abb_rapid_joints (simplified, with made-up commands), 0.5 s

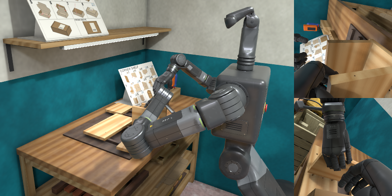R joints 48 48 -27 113 91 -86 -24, 415 -179 233, 3 10 -99, 30 95 10, 35, tips 15 21 124, 21 72 125, 4 72 125, -12 72 122, -27 74 109. L joints 60 25 -71 120 33 -67 -17, 438 -44 163, 68 4 -74, -1 100 5, 14, tips 15 -30 124, 21 -60 125, 4 -59 125, -12 -58 122, -28 -55 109. Torso joints 314. Base. Camera -106 1038 689, 43 -84 -34, -88 -47 3
T_ROB_R: MoveAbsJ [48.0,48.0,-26.5,112.9,91.0,-85.7,-24.0], v10, fine, tool0;
T_ROB_R: g_MoveTo 35.1;
T_ROB_R: Set_thumb [15.0,21.4,123.9];
T_ROB_R: Set_index [20.8,71.5,125.4];
T_ROB_R: Set_middle [3.6,71.5,125.0];
T_ROB_R: Set_ring [-12.3,72.0,121.6];
T_ROB_R: Set_little [-27.5,74.2,109.2];
T_ROB_L: MoveAbsJ [60.1,24.7,-71.2,119.8,33.1,-67.0,-16.7], v10, fine, tool0;
T_ROB_L: g_MoveTo 14.1;
T_ROB_L: Set_thumb [14.9,-30.3,124.4];
T_ROB_L: Set_index [21.3,-59.7,125.4];
T_ROB_L: Set_middle [4.0,-59.0,125.4];
T_ROB_L: Set_ring [-12.2,-57.8,121.9];
T_ROB_L: Set_little [-27.7,-55.5,108.6];
Set_torso [313.5];
Set_base [0.0,0.0,0.0];

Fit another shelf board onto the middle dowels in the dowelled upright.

T_ROB_R: MoveAbsJ [48.1,48.0,-26.6,112.9,91.0,-85.8,-24.0], v10, fine, tool0;
T_ROB_R: g_MoveTo 35.7;
T_ROB_R: Set_thumb [15.1,21.0,123.9];
T_ROB_R: Set_index [20.8,71.7,125.4];
T_ROB_R: Set_middle [3.7,71.6,125.0];
T_ROB_R: Set_ring [-12.3,72.2,121.6];
T_ROB_R: Set_little [-27.0,74.0,109.2];
T_ROB_L: MoveAbsJ [62.0,23.9,-69.0,114.9,43.1,-67.1,-18.1], v40, fine, tool0;
T_ROB_L: g_MoveTo 35.7;
T_ROB_L: Set_thumb [14.9,-21.0,124.4];
T_ROB_L: Set_index [21.3,-71.9,125.4];
T_ROB_L: Set_middle [3.9,-71.2,125.3];
T_ROB_L: Set_ring [-12.2,-72.8,121.9];
T_ROB_L: Set_little [-27.7,-71.6,109.5];
